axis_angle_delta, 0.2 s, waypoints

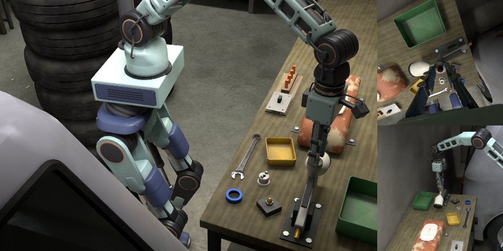R 559 -275 192, 0 0 -100, -31 -95 0, 28. Base. Camera 495 -1119 899, -23 76 -61, 96 26 -4

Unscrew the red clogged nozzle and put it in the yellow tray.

position: 0.0 0.0 0.0; rotation: -0.22 -0.26 0.94 0.9; gripper: 0.0
base: 0.0 0.0 0.0
